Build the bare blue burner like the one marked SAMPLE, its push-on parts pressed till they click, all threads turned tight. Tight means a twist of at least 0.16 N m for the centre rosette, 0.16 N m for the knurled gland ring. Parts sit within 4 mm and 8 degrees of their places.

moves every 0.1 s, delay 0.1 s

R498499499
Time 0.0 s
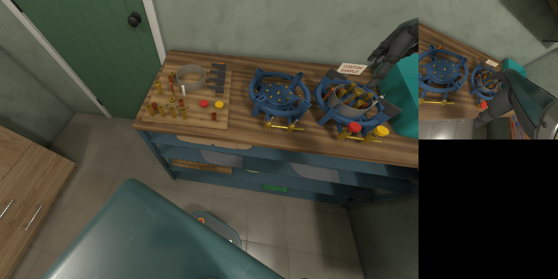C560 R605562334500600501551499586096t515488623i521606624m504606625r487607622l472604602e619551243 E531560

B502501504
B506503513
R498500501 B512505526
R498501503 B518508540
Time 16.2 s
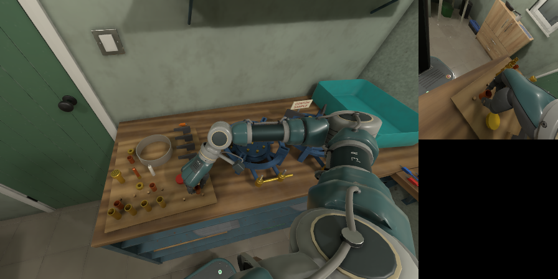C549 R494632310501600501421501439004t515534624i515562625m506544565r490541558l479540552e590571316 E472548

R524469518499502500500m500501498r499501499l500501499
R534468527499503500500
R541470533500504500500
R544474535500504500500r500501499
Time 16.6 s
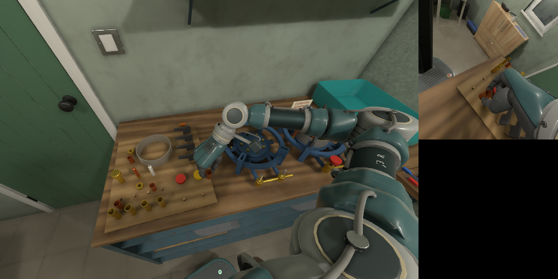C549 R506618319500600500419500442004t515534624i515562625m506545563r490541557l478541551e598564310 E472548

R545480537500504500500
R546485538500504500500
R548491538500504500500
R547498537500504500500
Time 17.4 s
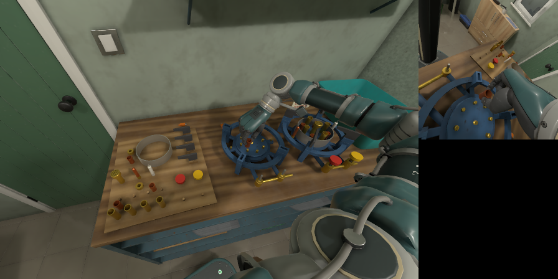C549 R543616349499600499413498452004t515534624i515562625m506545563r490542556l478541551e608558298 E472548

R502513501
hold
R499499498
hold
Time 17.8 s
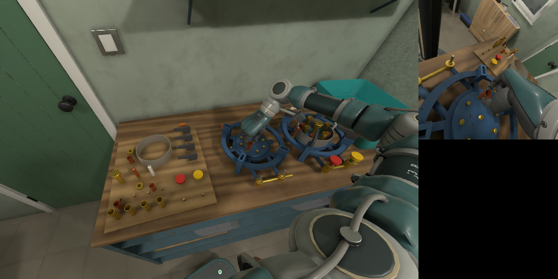C549 R544621350499600499413499451004t515534624i515562625m506545563r490542556l478541551e607559299 E472548

hold
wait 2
R500501499499501501500
R500503500
R500504499
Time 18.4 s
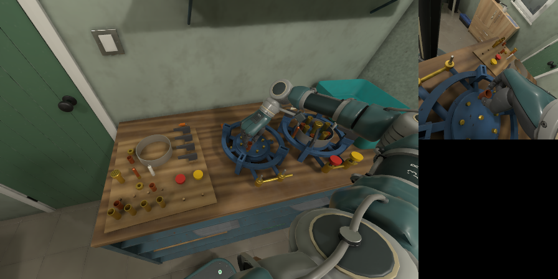C549 R544621351499600499412498452004t515534624i515562625m506545563r490542556l478541551e607559299 E472548

R499504498
R499505498
R500505499
R500506499
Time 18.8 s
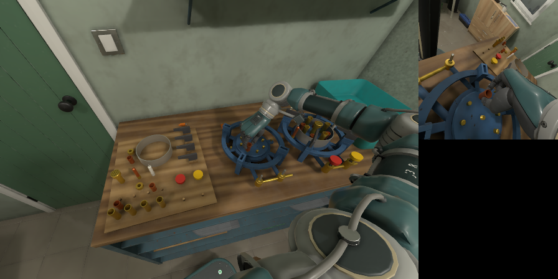C549 R544623351498600499412498452004t515534624i515562625m506545563r490542556l478541551e607560300 E472548

R500508499
R500509498
R500508498
R500508498
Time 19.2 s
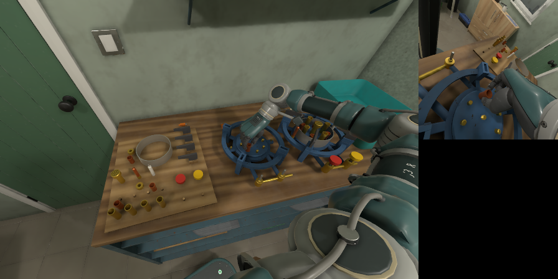C549 R544625351498600499412498452004t515534624i515562625m506545563r490542556l478541551e607560300 E472548

hold
hold
R501504498t502523491i504476491r500501500
R501501498t500508498i501492498
R501497498t500499500i500501500r500499500
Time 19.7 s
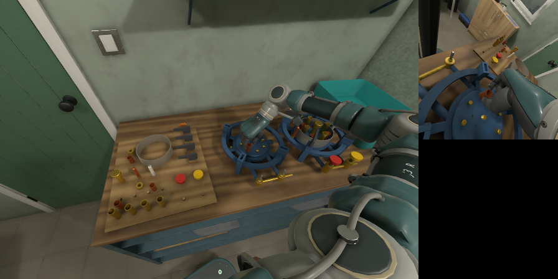C549 R544625351498600499412498452005t515534624i515562625m506545563r490542556l478542551e607560300 E472548

R500492498t500498500r500499500
R500484498t500498500i500501500
R500478498t500498500i500501500
R503484500t500497500i500503500
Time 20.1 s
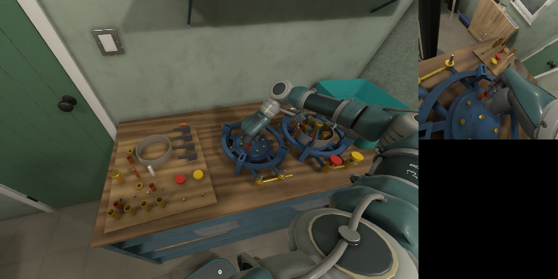C549 R544620351498600499412498452008t515532624i515565625m506545563r490542556l478541551e607560299 E472548

R507493503501500499500t500495500m500499503r500499502l500499501
R510499504501500498500t500495500i500501500m500499506r500499504l500499503
R509502503l501497504
R505505502i500500501r500499506l501499505
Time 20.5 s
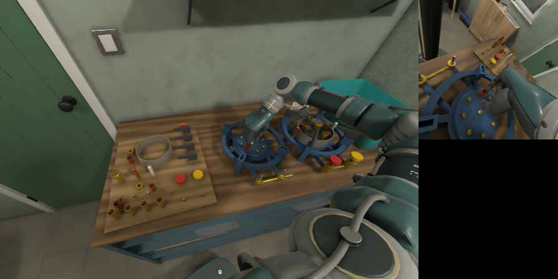C549 R548618352500600499412500452014t515527624i515568625m506544567r490541559l478540553e608559299 E472548

R501508500i500501500m500498504
R499511499m500499504r500500504l500500503
R500513498r500500502
R501517498i500501500m500500502r500500502l500500502
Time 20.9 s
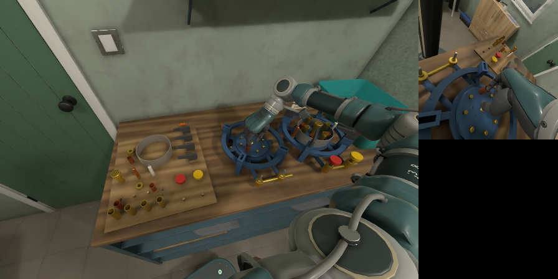C549 R548620353499600499412499452014t515526624i515568625m507542571r490540564l479539558e607559300 E472548

R501519499m500501502e498500504
R501516500
R501515500i499504502
R501509500i499505503
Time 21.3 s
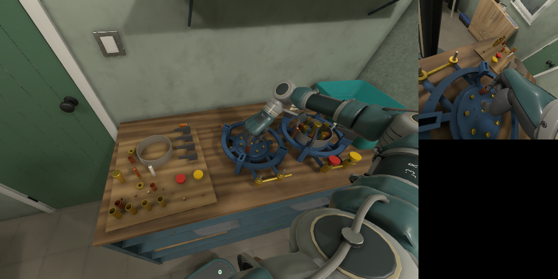C548 R548623354497600499412497452013t515526624i516565624m507543573r490540566l478539559e607560301 E472548

R501502500i499506503
R500494500
R499487500501500497500i499505501
R498488499
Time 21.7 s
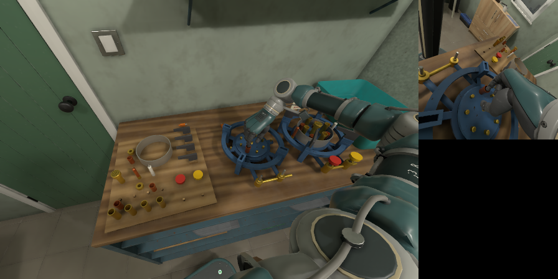C549 R549621353500600499412499452016t515526624i515569626m507543574r490540566l478539559e607559299 E472548

R498493498i500500499
Ri500497499
hold
R499499498t500496501i500502500
R492494495
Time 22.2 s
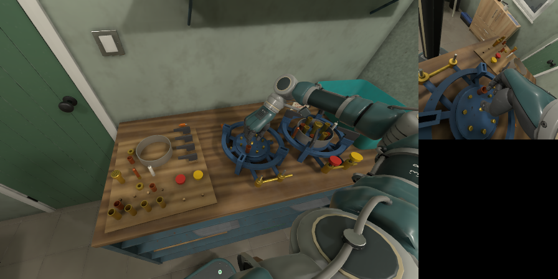C549 R549619353501600500412501452015t515526624i515569626m507544574r490540566l478539559e607559299 E472548

R482489491500499500500
R469488485
R457490480500498500500
R449493476
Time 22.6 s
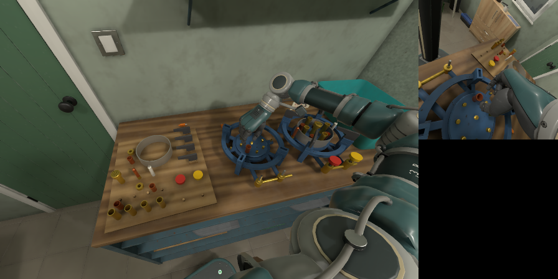C549 R541615350501600500413501451020t514522625i515571626m507544574r490540566l478539559e607559300 E472548

R445495474500498501500
R443496473500498501500e484505519
R443498473500498500500e480504522
R444499473500498500500
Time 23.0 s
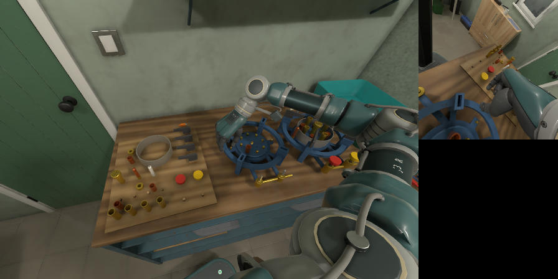C549 R518613339501600500414501448020t514522625i515571626m507544574r490540566l478539559e601561307 E472548

R444500473500498501500
R444501473500498501500
R444502473500498501500
R444503474500498501500e457507525
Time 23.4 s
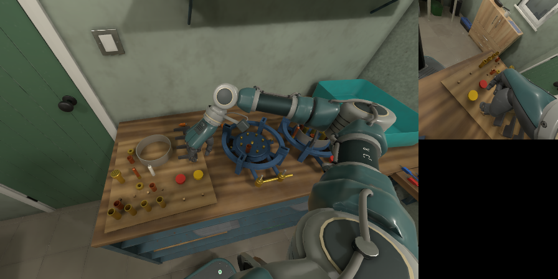C549 R494613328501600500416501446020t514522625i515571626m507544574r490540566l478539559e588565318 E472548

R444504474500498500500e453505524
R444505473500498500500e450506521
R444506473500498501500
R444507474
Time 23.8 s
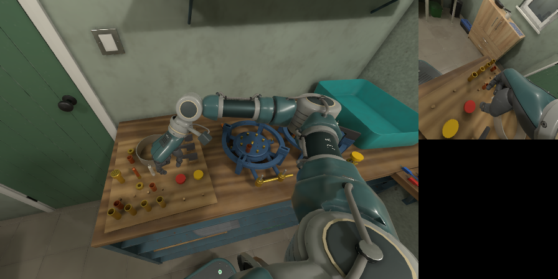C549 R469614317502600500418501443020t514522625i515572626m507544574r490540566l478539559e567567329 E472548

R445509474501498501500
R445512474e443508505
R447514474500498501500e445507501
R452517477
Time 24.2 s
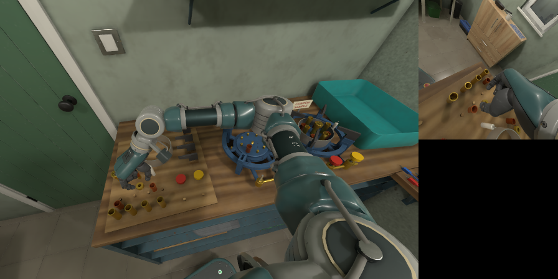C549 R445619306501600500419501441020t514522625i515572626m507544574r490540566l478539559e543571333 E472548

R460520481500499500500
R473521487
R486519492501499501500
R495511496
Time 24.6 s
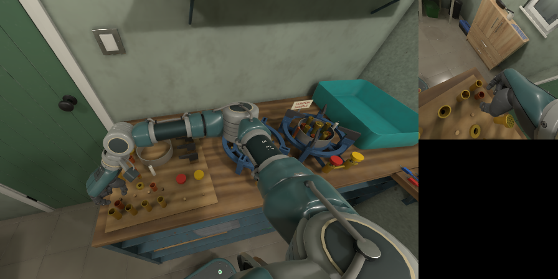C549 R428627298502600500421501439020t514522625i515572626m507544574r490540566l478539559e525576331 E472548

R499503499
hold
hold
hold
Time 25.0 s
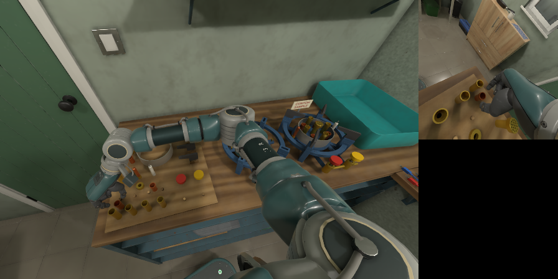C549 R427630298501600501421501439020t514522625i515572626m507544574r490540566l478539559e523577330 E472548

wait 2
R499508498t500507500i500494500
R498516498
R499518498t500507500i500493500
R500514499t500506500i500493500
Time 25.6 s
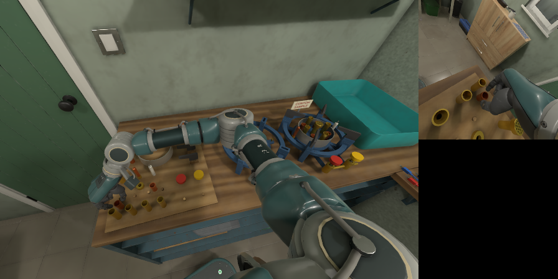C549 R426634297501600500421501439012t515528625i515567626m507544574r490540566l478539559e523579329 E472548

R500508498t501505500i501493500
Rt500506500i501493500
Rt501504498i501495498
Rt501509497i501492497m500500498r500501498l501500498
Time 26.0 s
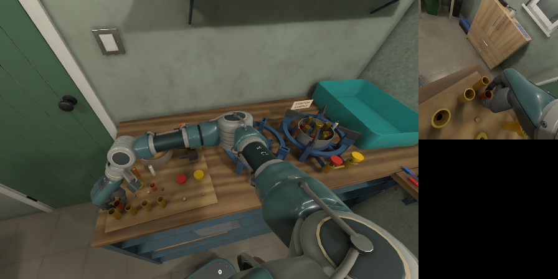C549 R426637297500600501421501439007t515531626i515562627m507544574r490540566l478539559e523582329 E472548

Ri501492497m500500497r500500497
Rt501510498i501491498m500500497l501500497
Rt501513497i502488497m500500497r500500497
Rt502522492i504478492m500500497r500500497l500500498
